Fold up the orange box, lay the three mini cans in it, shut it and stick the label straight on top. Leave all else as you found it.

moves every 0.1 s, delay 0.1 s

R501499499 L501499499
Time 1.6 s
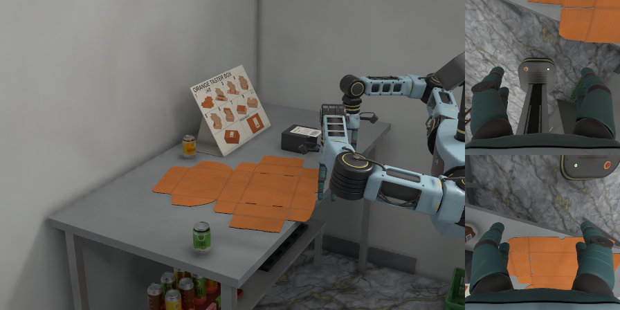C522 R598691725500600500480500402112t519434631i519566631m481566631r481434631e672643741 L570690648500600500521500598112t519566631i519434631m481434631r481566631e571646572

R501496499 L501497499
R501489499e500491500 L501490499e500491501
R501481499e500482500 L501481499e500482501
R502474499e500475500 L501473498e500474500
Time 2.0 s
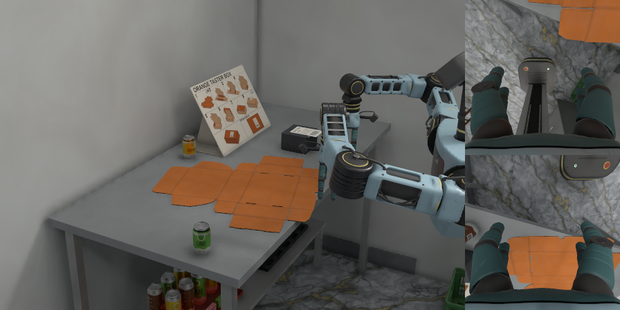C522 R598689725500600500480500402112t519434631i519566631m481566631r481434631e672643741 L570688648500600500521500598112t519566631i519434631m481434631r481566631e571646572

R502473499e500473500 L501473498e500473500
R501477499e500477500 L500477498e500477500
R501486499e499484500
Re498493500 L500494499
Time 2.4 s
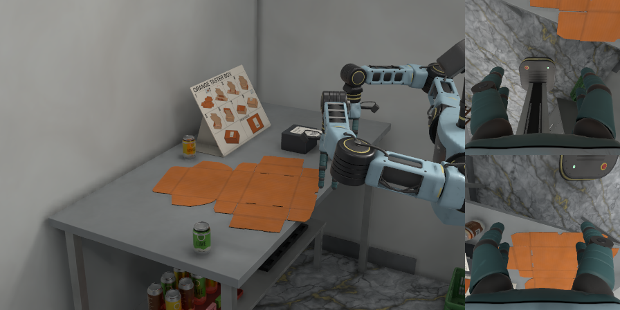C522 R598681725500600500480500402112t519434631i519566631m481566631r481434631e672634740 L570680648500600500521500598112t519566631i519434631m481434631r481566631e571637572

hold
hold
hold
B503495500
B509487500
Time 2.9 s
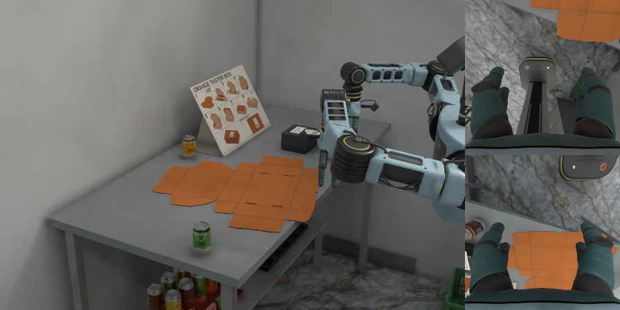C522 R598680725500600500480500402112t519434631i519566631m481566631r481434631e672632740 L570679648500600500521500598112t519566631i519434631m481434631r481566631e571635572

B517477501
B524469501
B530461501
B534454501
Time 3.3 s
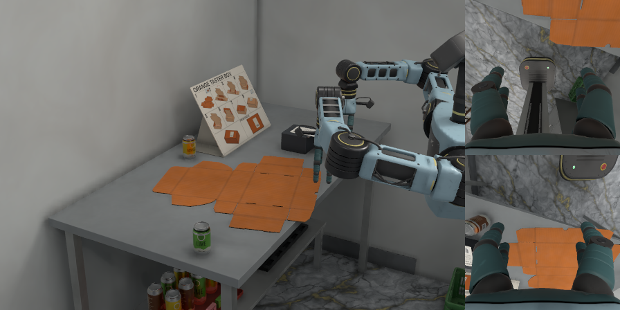C522 R594680734500600500480500402112t519434631i519566631m481566631r481434631e668632750 L566679656500600500520500598112t519566631i519434631m481434631r481566631e567635581

B537449501
B540445501
B542444501
B542444502
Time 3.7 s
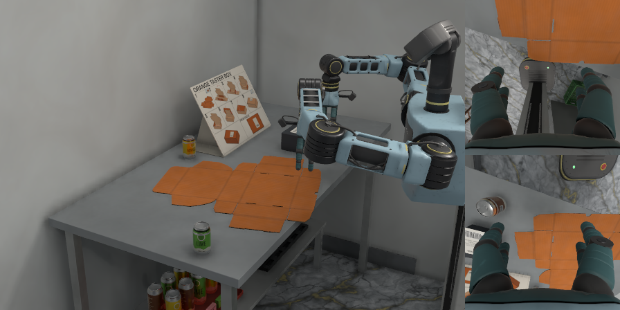C522 R583680757500600500480500402112t519434631i519566631m481566631r481434631e657632773 L555679679500600500520500598112t519566631i519434631m481434631r481566631e557635604

B540446502
B537449501
B533454501
B529461501
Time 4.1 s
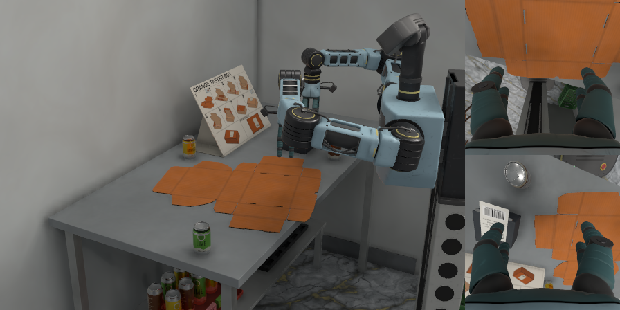C522 R570680783500600500480500402112t519434631i519566631m481566631r481434631e645632798 L543679705500600500520500598112t519566631i519434631m481434631r481566631e545635629

B523469501
B517477500
B510486500
hold
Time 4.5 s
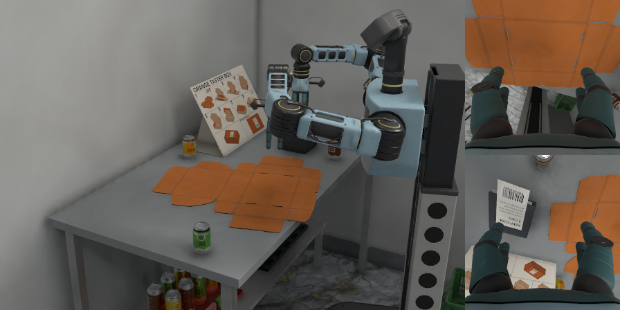C522 R562680798500600500481500402112t519434631i519566631m481566631r481434631e637632814 L536679720500600500520500598112t519566631i519434631m481434631r481566631e538635644

hold
hold
hold
hold
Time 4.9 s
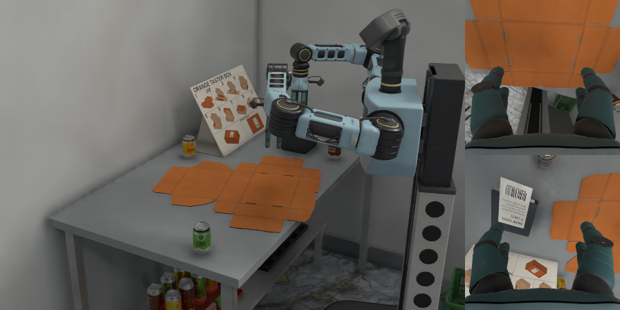C522 R562680799500600500481500402112t519434631i519566631m481566631r481434631e637632815 L536679721500600500520500598112t519566631i519434631m481434631r481566631e537635645

hold
hold
hold
hold
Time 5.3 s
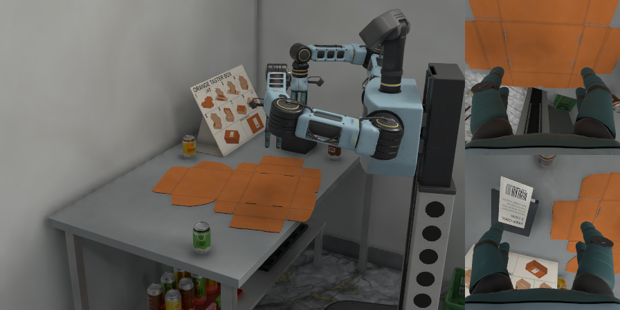C522 R562680799500600500481500402112t519434631i519566631m481566631r481434631e637632815 L535679721500600500520500598112t519566631i519434631m481434631r481566631e537635646

hold
hold
hold
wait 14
L489523493
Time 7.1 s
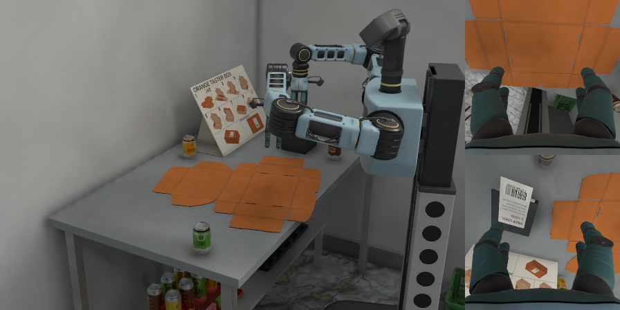C522 R562680799500600500481500402112t519434631i519566631m481566631r481434631e637632815 L535679721500600500520500598112t519566631i519434631m481434631r481566631e537635645

L478547487500501500500
L468566482
L465571481501502500500
L465572481501502501500
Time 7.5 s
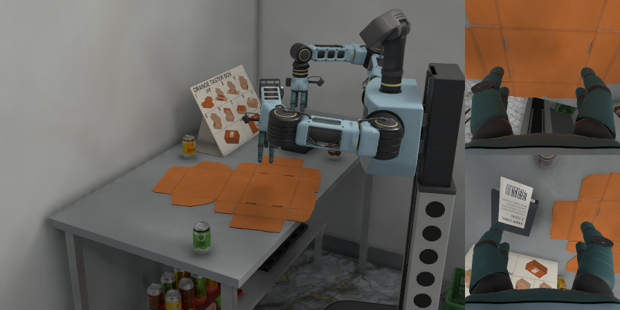C522 R562680799500600500481500402112t519434631i519566631m481566631r481434631e637632815 L528694718501600500520500598112t519566631i519434631m481434631r481566631e536641642

L467569482
L477549486
L488526491
hold
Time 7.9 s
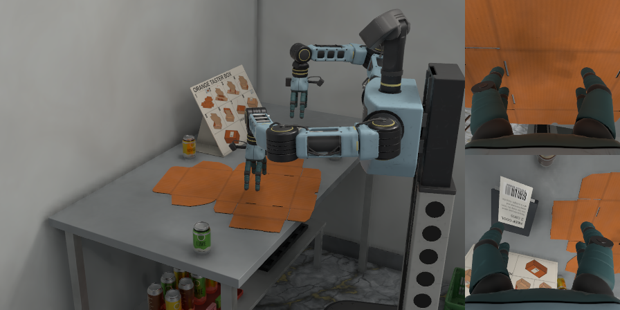C522 R562680799500600500481500402112t519434631i519566631m481566631r481434631e637632815 L518714712501600500522500598112t519566631i519434631m481434631r481566631e535652638

hold
hold
hold
hold
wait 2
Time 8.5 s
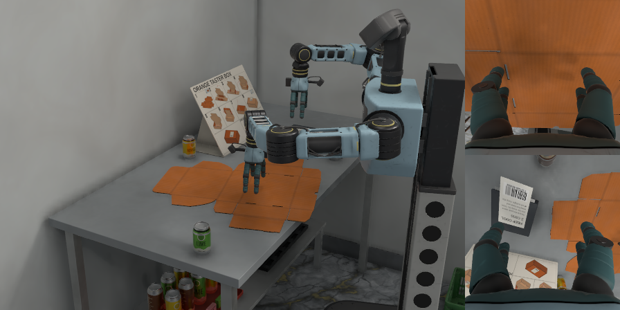C522 R562680799500600500481500402112t519434631i519566631m481566631r481434631e637632815 L518715712500600500522500598112t519566631i519434631m481434631r481566631e535652637

L501499498
hold
hold
L501499499
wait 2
R501500499
R501502499499501500500
R501507499498503501500e500511502
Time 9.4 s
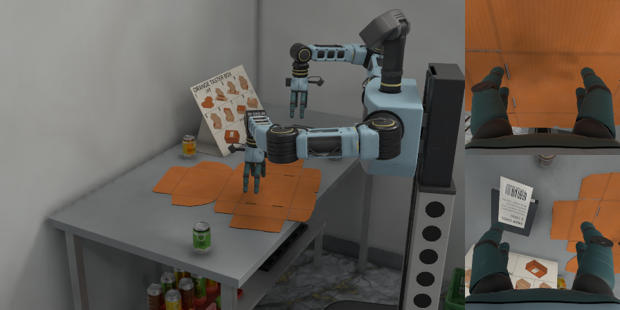C522 R562680799500600500481500402112t519434631i519566631m481566631r481434631e637632815 L518715712500600500522500598112t519566631i519434631m481434631r481566631e535652637

R500512498496506501500e500517503
R498518495494507501500e497524504
R494523489492508501500e494531506
R489527482492507501500
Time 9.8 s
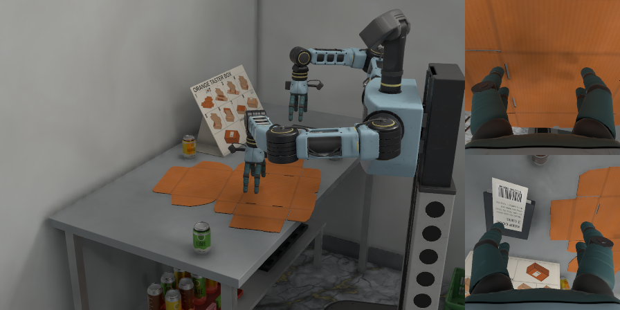C522 R561685799499600495475495403112t519434631i519566631m481566631r481434631e637636816 L518715712500600500522500598112t519566631i519434631m481434631r481566631e535652637

R484528474492505501500e480538505
R479528466494502500500e470539503
R476525460e464532501
R474521456500497499500e458518500
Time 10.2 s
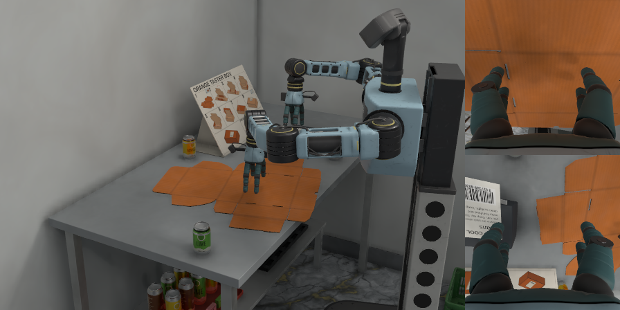C522 R556694790499599486469486406112t519434631i519566631m481566631r481434631e631648817 L518715712500600500522500598112t519566631i519434631m481434631r481566631e535652637

R475516457503496499500e456506498
R477511461506495499500e455497496
R481507468508495500500e459494494
R485504475509495500500e467491495
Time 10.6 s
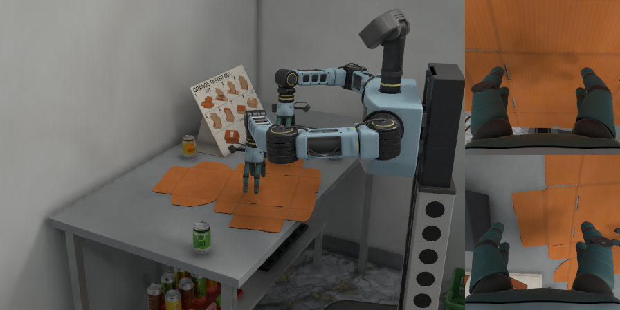C522 R548700776501599489473490404112t519434631i519566631m481566631r481434631e617653816 L518715712500600500522500598112t519566631i519434631m481434631r481566631e535652637

R489503482509496501500e472489494
R493501489507497501500e482491496
R496500494
hold
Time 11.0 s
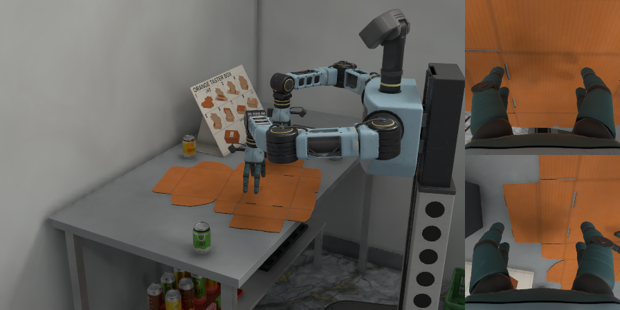C522 R544701771500600499477499403112t519434631i519566631m481566631r481434631e607650814 L518715712500600500522500598112t519566631i519434631m481434631r481566631e535652637

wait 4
R501499498
R502499498
hold
hold
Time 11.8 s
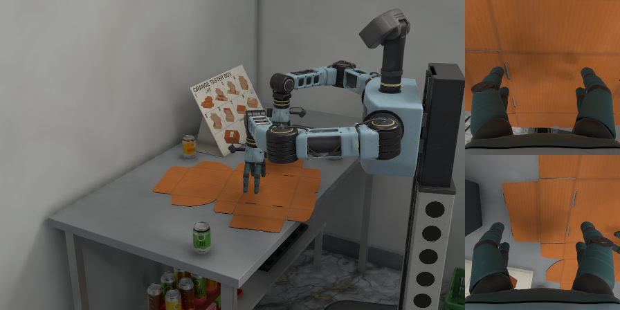C522 R543701771500600500478500403112t519434631i519566631m481566631r481434631e606649814 L518715712500600500522500598112t519566631i519434631m481434631r481566631e535652637

hold
R501524500 L500508498
R501547502501500500500 L500517498
R502559502 L500522498
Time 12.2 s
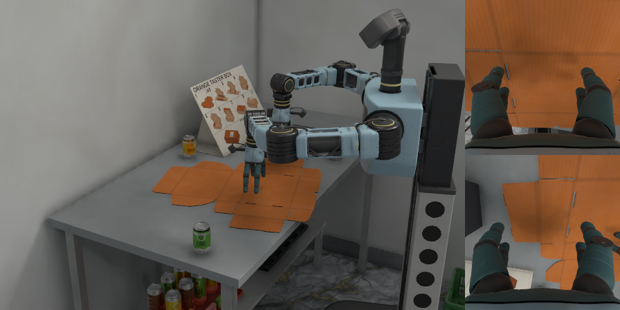C522 R544702771500600500478500403112t519434631i519566631m481566631r481434631e606650814 L518715712500600500522500598112t519566631i519434631m481434631r481566631e535652637

R502554502 L500520498
R502541501 L501516498
R501529500 L501513498
R501518499 L501510499
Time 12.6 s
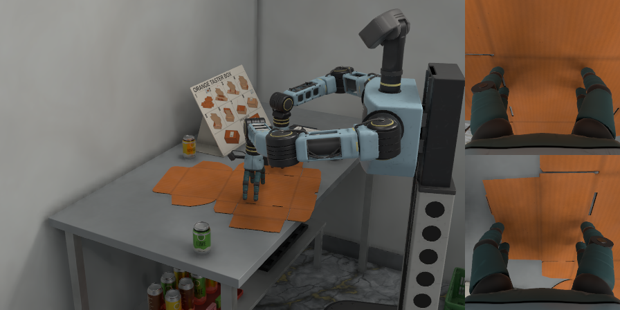C522 R544720772501600500478500403112t519434631i519566631m481566631r481434631e606655814 L517722711500600500522500598112t519566631i519434631m481434631r481566631e536656637

R501512499 L501507499
R501507499 L500505499
L500505499
hold
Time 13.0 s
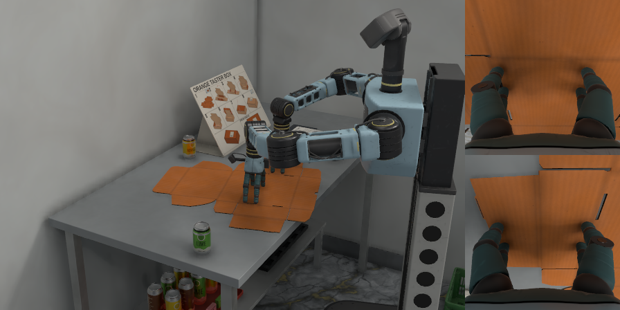C522 R544724772499600500478500403112t519433631i519566631m481566631r481434631e606656814 L518724711499600500522500598112t519566631i519433631m481433631r481566631e536656638

hold
R499509498 L499504498
R497511497 L497504496
R493511493r500501501 L494504492
R488510489501499499500t500502501r500502501 L490504488m500501501r500499501
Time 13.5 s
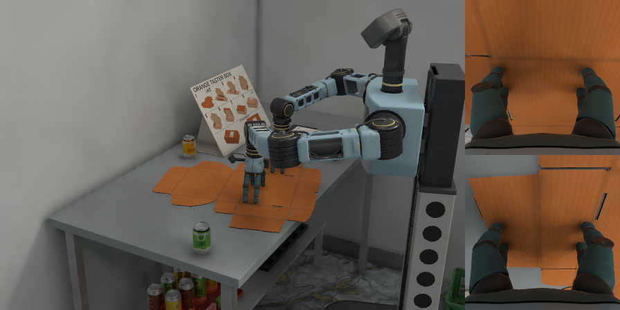C522 R544724771499600500478500403112t519432630i519566631m481566631r481432630e606657813 L517724711499600500522500598112t519567631i519434631m481434631r481567631e536657638

R483510485t500503501e478502492 L486504483500499499500r500498501
R480510482501498499500t500504502r500504502e476505490 L483504480500498499500t500498501r500497501
R479510481t500505502r500505502e476506489 L482504479
R480510480501498500500i500501500e475507487 L482504479500498500500r500496501
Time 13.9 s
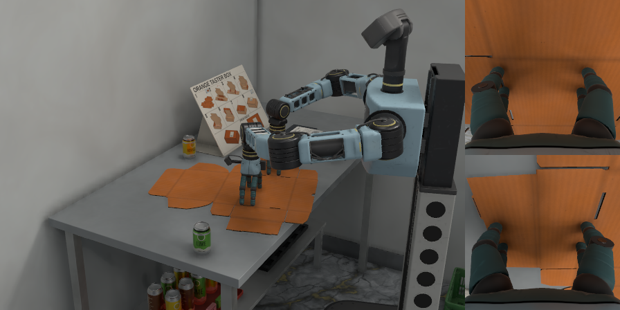C522 R539724767500600500479500402112t519432630i519565631m481566631r481431630e600657811 L514724706500600500521500598112t519567631i519434631m481434632r481568631e536657635

R481510481m500501500r500506502 L484504480m500500499
R483510483t499506502 L485504482t500497501
R487510487r500506502 L489504486501499500500
R491510491r500506502 L491504490r500497502
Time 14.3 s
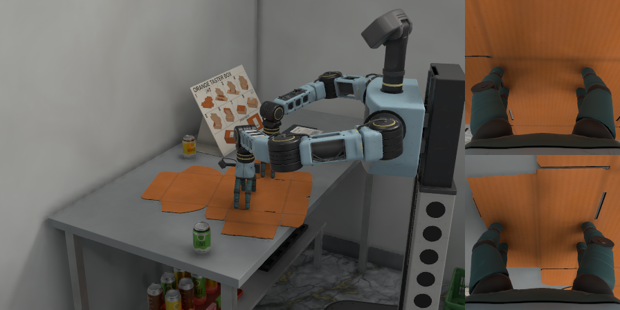C522 R533724761499600500481500402112t519432630i519567631m481567631r481432630e593658808 L509724700500600500519500598112t519567631i519434631m481434631r481566631e536656630

R494510494t499506503m500499501r500507503 L495504494i500501501
Rt499507503
Ri500498501m500498501 Lm500500501
hold
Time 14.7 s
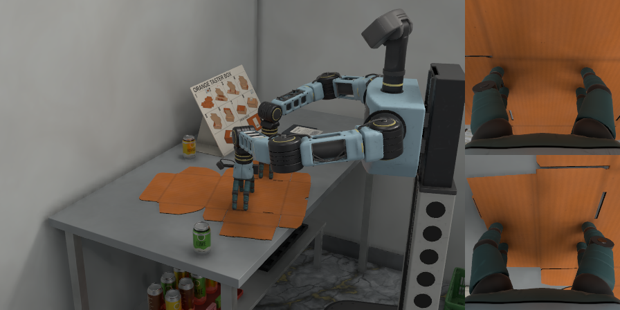C522 R532724760499600500481500402112t519432631i519567631m481567631r481432630e591659806 L508724699499600501519500598112t519566631i519434631m481434631r481567631e536656629

Rt499508503r500508503 Li500501500r500496501
Ri500498501m500498501
R499509498t500515501i500487500m500487500r500515501 Li500501500
R500507499t500514500
R501502500i500487501
R501495501t500516501i500484501m500484501r500515501
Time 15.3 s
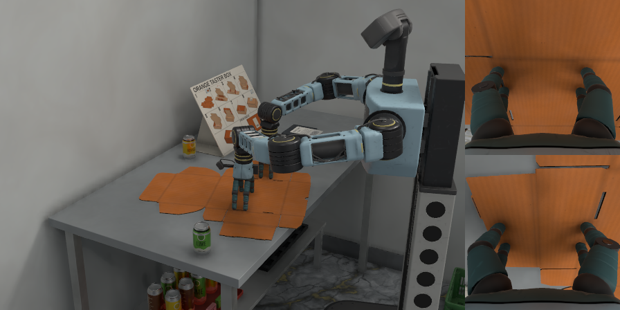C522 R532724760499600500481500402109t519438630i519564629m481564629r481437630e591659806 L508724699500600500518500598112t519566631i519434631m481434631r481566631e536656629

R501488501t500516501i500483502m500484502r500515501 L498505498500500500500
R500481500500499500500t500515494i500485500m500485499r500514499
R501478498500501500500t500514487i500487491m500487491r500513492
R502480495500503501500t500516483i500486486m500486486r500514486
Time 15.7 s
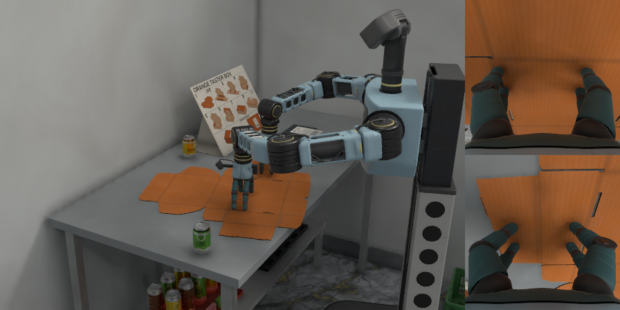C522 R532721760500600500481500402072t519458627i519546630m481546630r481454630e592658807 L508724699500600500518500598112t518566631i519434631m481434631r481566631e536656628

R506486485501509503500t500513486i500484483m500484483r500516483 Lm500501500
R511492471501517506500t500509491i500487487m500487487r500513487
R516495457501525508500t500503496i500491490m500491490r500509490
R520495447500531510500t500502498i500497496m500497496r500503496e486503491 Lm500501500r500497501
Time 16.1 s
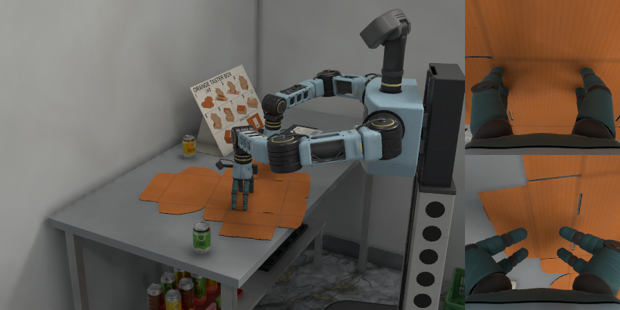C522 R534716755495600502469500405039t519474611i519528613m481529613r481472614e592656807 L508724699500600500518500598112t518566631i519434631m481433631r481566631e536656628

R522495443499534512500i500498497m500498497r500502497
R524494442498535513500t500504498i500495498m500495498r500505498
R524494441496536514500t500510495i500485493m500485493r500515493 L500505498
R524494441494536514500t500499501i500500499m500501500r500500499 Lt501499500
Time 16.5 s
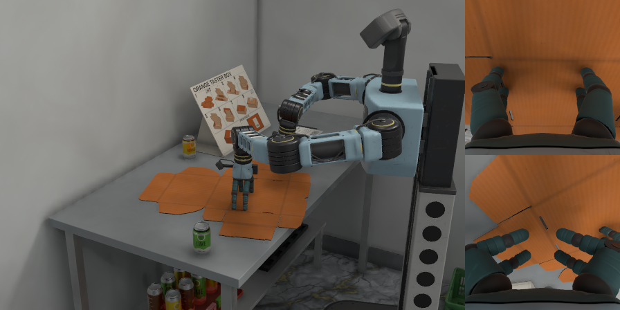C522 R542714737483598505436493423031t519477609i519524609m481524609r481476610e586658803 L508724699500600500518500598112t518566631i519434631m481434631r481566631e536656628

R523495441492535515500t500496502i500504501m500504501r500496501 Li500502500
R523496441491535515500 Li500502501
R522497441490535516500e465518447 Lt500499501m500502501
R522499441488535517500e465510441 Li500502501r500497501
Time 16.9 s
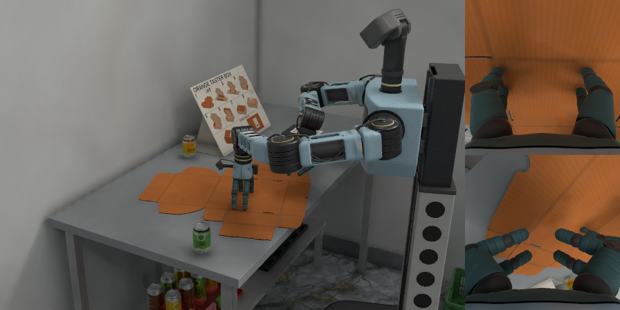C522 R549712717468595507414475456033t519475610i519524609m481524609r481476609e575663791 L508724699500600500518500598112t519566631i519434631m481434631r481566631e536656628

R521502441487534517500e465496435
R519505442486533517500e468488430 L500506499
R516509449487529516500e475485432 Li500502501
R512512458489523513500e484488442
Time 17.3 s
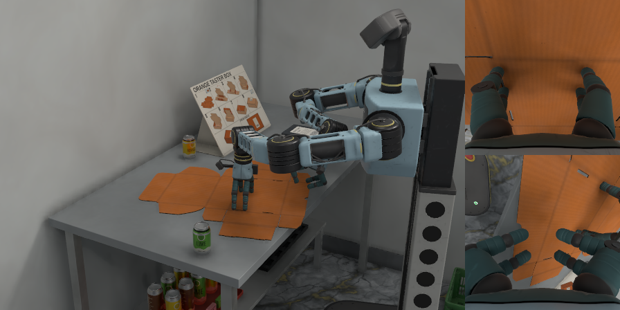C522 R556713698454588509411454495034t519475610i519525609m481525609r481475610e564664770 L508724699500600500518500598112t519566631i519434631m481434631r481566631e536656628

R508515472492515509500e491489459
R504517486495508505500e496493477 Lr500497502
R501518496e498496492 Lm500502501
R500519501
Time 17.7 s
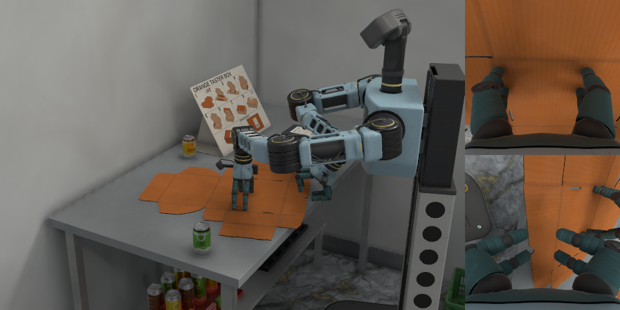C522 R558718689446584511418445515034t519475610i519525609m481525609r481475610e560661753 L508724699500600500518500598112t519566631i519434631m481434631r481566631e536656629

R500516501
hold
hold
Lr500497501
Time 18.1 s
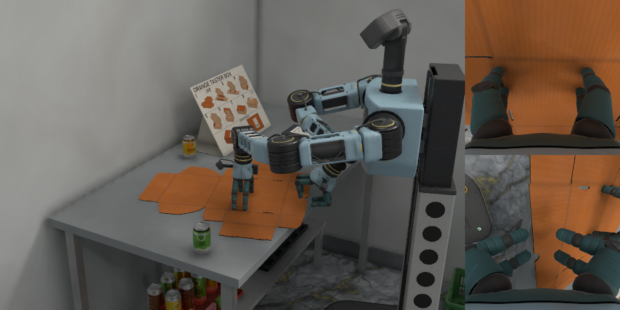C522 R558723689446584511418445515034t519475610i519525609m481525609r481475610e560662752 L508724699500600500518500598112t519566631i519434631m481434631r481566631e536656629

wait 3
R500500501
R499501501 Lm500502502
Lt500498500
hold
Lt500499500i500503501r500497500
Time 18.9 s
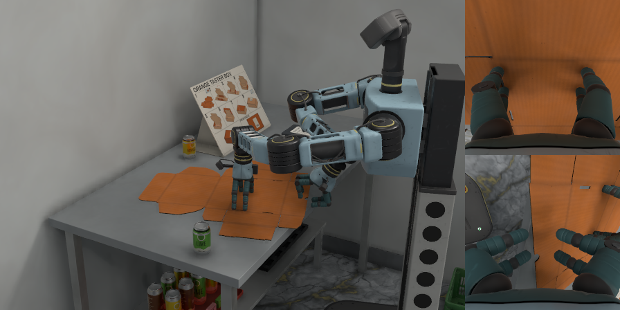C522 R558723689446584510418445515034t519475610i519525609m481525609r481475610e560662753 L508724699500600500518500598112t519566631i519434631m481433632r481566631e536656629

Lm500503501
Lm500503500
hold
R500501504 L500509499
R499504511 L500513499
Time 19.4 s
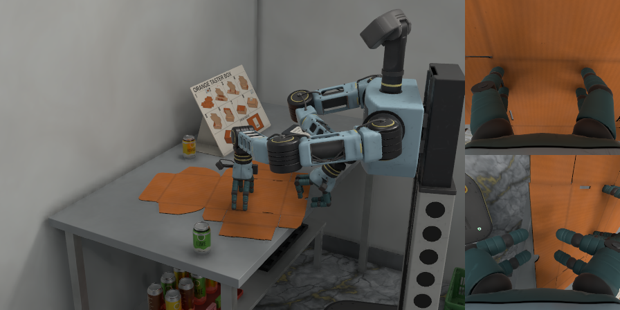C522 R558723689446584510418445515034t519475610i519525609m481525609r481475610e560662753 L508724699500600500518500598112t518566631i519434631m481434631r481566630e536656629

R498507514 L501515499r500497502
R495509511
R493508506
R492507502 Lm500504502
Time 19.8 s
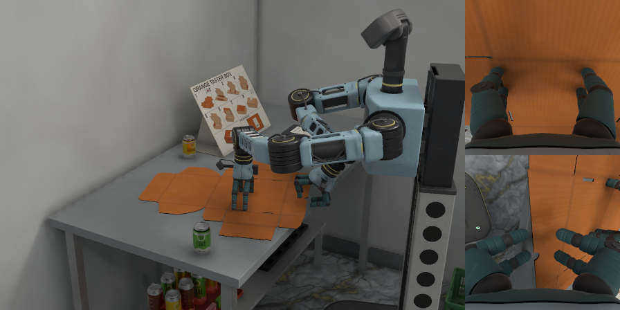C522 R558725693446584510418445515034t519475610i519525609m481525609r481475610e560662756 L508724699499600500518500598112t519566631i519433631m481433630r481566631e536656629

R491504501 Lr500496502
R488502502 Lt500498501i500504502
R487501503
Lm500505502
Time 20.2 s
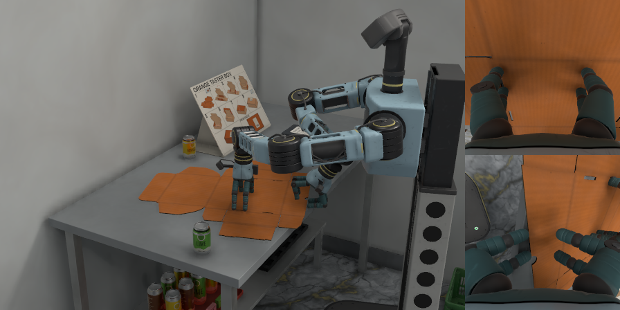C522 R555726693446584510418445515033t519476609i519525609m481525609r481476609e560662757 L508724699499600500518500598112t519566631i519433631m481433631r481566631e536656629

L500515499
hold
hold
R492500502 Li500505502
R491498502 Lt500498501m500506502
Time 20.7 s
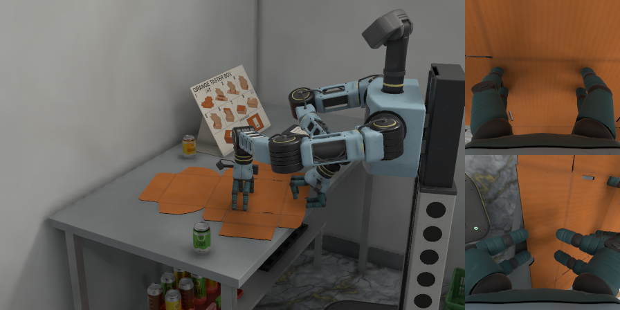C522 R555726693447584510417446515034t519475610i519525609m481525609r481474610e560662758 L508724699499600500518500598112t519566631i519433631m481433631r481566631e536656629

R490495502
R490492502 Lm500506503
R490489502 Lr500495502
R489487502r500503498
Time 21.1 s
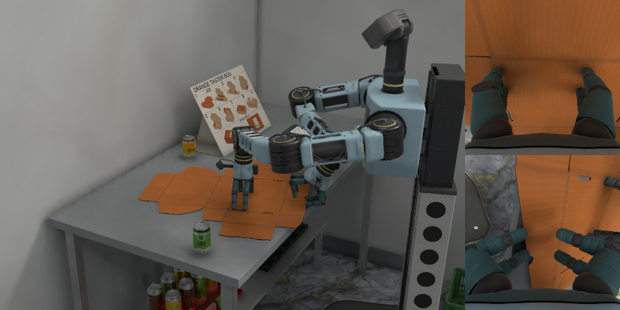C522 R554724693447584510417446515035t519473611i519525609m481525609r481473611e560661759 L508724699499600500518500598112t519566631i519433631m481433631r481566631e536656629

R488486502500501500500t500502498 Li500505502
R486485503500501499500t500503498r500503497e499488506 Lm500507502
R483485503500500498500r500504497
R481486503499500498500t500503498
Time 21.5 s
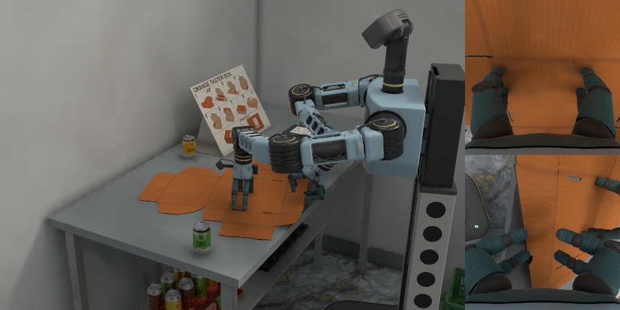C522 R553719694448585510416447515035t519474610i519525609m481525609r481474611e560659760 L507724699499600500518500598112t519566631i519434631m481433631r481566631e536656629

R480488504499500498500 Lt500498501
R481492503r500503498 Lm500507503
R488501502 Li500506502
R496510500501501503500 Lt499498501
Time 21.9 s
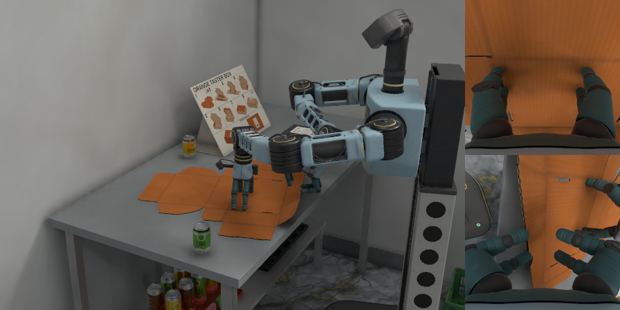C522 R550714694451587509415450516032t519476608i519525609m481525609r481476608e560655763 L507724699499600501518500598112t519566631i519434631m481433631r481566631e536656629

R503516499501501504500 Lm500508503r500495502
R506517498501500504500t500499502r500501501
R510513498500500502500r500500501
R513510497500500499500t500499502 Lm500508503
